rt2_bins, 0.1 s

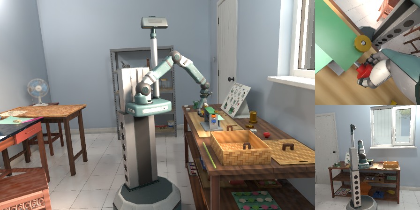R 159 512 75, 24 42 -88, -36 -80 -48, 45, tips 16 16 124, 25 73 125, 6 79 125. Base. Camera 1586 -709 543, -86 46 -20, 48 87 -5

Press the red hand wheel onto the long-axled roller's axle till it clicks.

0 129 128 128 131 128 127 176 128 128 128 128 128 128 128 128 128 128 128 128
